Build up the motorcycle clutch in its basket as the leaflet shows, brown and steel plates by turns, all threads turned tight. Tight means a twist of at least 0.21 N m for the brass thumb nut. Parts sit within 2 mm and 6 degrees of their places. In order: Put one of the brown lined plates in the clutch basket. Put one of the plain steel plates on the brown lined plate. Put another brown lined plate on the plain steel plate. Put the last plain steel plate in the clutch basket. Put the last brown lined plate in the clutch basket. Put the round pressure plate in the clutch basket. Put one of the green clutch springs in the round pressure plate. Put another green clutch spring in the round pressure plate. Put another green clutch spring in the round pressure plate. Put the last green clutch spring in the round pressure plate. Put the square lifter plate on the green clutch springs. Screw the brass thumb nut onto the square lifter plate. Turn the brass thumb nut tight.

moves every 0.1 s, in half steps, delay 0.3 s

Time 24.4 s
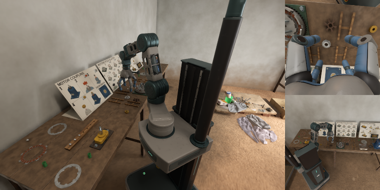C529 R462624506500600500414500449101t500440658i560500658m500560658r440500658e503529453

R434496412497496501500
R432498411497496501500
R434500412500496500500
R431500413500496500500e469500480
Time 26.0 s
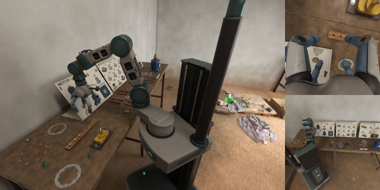C529 R403625433500600501421501438101t500440658i560500658m500560658r440500658e467531427

R400532469499502502500e412554481
R401536481499506502500e414562486
R408536490499506502500
R419534495501506503500
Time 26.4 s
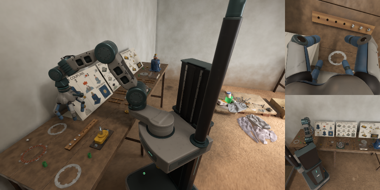C529 R383629422501600500421501438101t500440658i560500658m500560658r440500658e447540421

R436530500501506503500
R453524503
R472518505
R483512504501502503500
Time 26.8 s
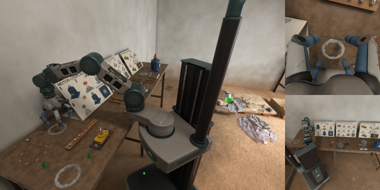C529 R364637420501600500419501442101t500440658i560500658m500560658r440500658e432553418

hold
hold
hold
hold
